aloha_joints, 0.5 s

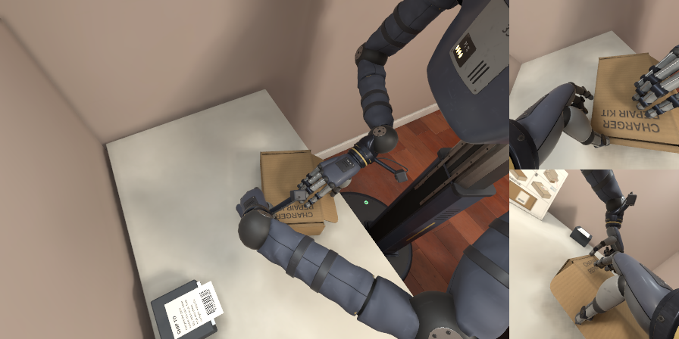R joints 14 20 -84 110 -43 -58 72, 334 94 81, 40 24 -89, 77 45 46, 96, tips 16 -16 122, 21 101 126, 4 106 125, -12 107 122, -28 103 103. L joints 39 37 -56 82 86 -64 -29, 475 130 84, -36 -9 -93, -47 88 9, 57, tips 15 3 124, 15 -96 125, 6 -44 74, -10 -40 66, -21 -39 60. Torso joints 875. Base. Camera 512 423 776, 0 -52 -85, -100 1 0
[0.677, 0.647, -0.977, 1.431, 1.494, -1.115, -0.502, 0.60, 0.015, 0.003, 0.124, 0.015, -0.096, 0.125, 0.006, -0.044, 0.074, -0.010, -0.040, 0.066, -0.021, -0.039, 0.060, 0.252, 0.352, -1.468, 1.913, -0.743, -1.019, 1.257, 1.00, 0.016, -0.016, 0.122, 0.021, 0.101, 0.126, 0.004, 0.106, 0.125, -0.012, 0.107, 0.122, -0.028, 0.103, 0.103, 0.875, 0.000, 0.000, 0.000]

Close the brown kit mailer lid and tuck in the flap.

[0.666, 0.645, -0.972, 1.416, 1.505, -1.103, -0.533, 0.44, 0.008, -0.003, 0.125, 0.015, -0.096, 0.125, 0.006, -0.044, 0.074, -0.010, -0.040, 0.066, -0.021, -0.039, 0.060, 0.228, 0.359, -1.468, 1.877, -0.827, -0.977, 1.312, 1.00, 0.014, -0.009, 0.124, 0.021, 0.106, 0.124, 0.004, 0.106, 0.125, -0.013, 0.107, 0.122, -0.028, 0.105, 0.103, 0.874, 0.000, 0.000, 0.000]
